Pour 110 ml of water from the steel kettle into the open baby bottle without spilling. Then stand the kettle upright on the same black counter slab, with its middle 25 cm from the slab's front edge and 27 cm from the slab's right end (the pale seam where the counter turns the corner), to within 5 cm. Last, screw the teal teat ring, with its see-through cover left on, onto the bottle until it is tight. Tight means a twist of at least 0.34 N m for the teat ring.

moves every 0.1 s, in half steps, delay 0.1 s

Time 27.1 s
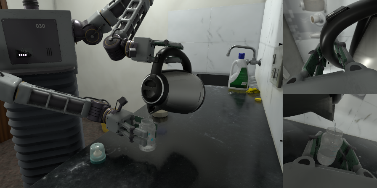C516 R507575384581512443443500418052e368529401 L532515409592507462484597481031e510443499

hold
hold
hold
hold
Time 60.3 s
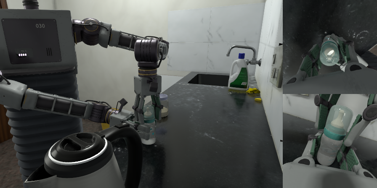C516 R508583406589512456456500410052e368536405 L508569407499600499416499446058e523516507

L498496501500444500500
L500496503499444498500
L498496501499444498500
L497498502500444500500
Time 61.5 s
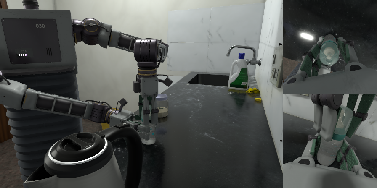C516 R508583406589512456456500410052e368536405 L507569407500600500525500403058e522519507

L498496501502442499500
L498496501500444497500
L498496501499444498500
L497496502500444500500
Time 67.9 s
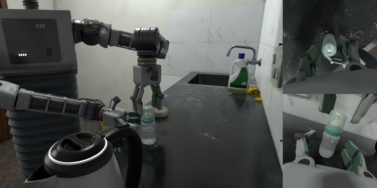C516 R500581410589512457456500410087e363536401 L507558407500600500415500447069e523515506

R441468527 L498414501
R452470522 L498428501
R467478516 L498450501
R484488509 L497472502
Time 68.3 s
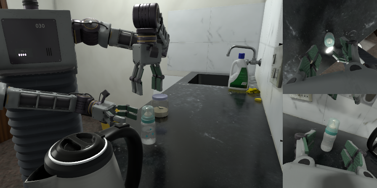C516 R489576415589512457457500410087e355535395 L507542407500600500415500447069e524513503

L498488501
R497496502
hold
hold
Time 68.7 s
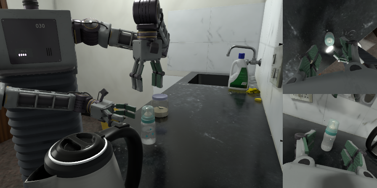C516 R488575416589512457456500410087e354535394 L508540407500600500415500447069e524513502

hold
hold
hold
hold
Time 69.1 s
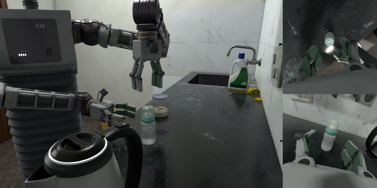C516 R488575416589512457456500410087e354535394 L507540407500600500415500447069e524513502

hold
hold
hold
hold
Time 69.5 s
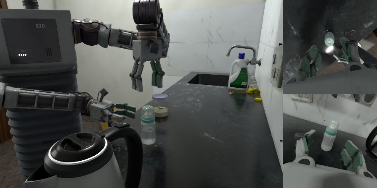C516 R488575416589512457456500410087e354535394 L507540407500600500415500447069e524513502

L497496502
hold
hold
hold
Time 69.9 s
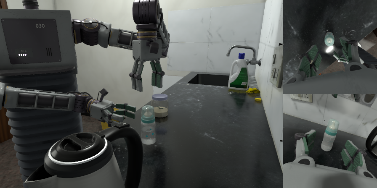C516 R488575416589512457456500410087e354535394 L507540407500600500415500447069e524513502

done
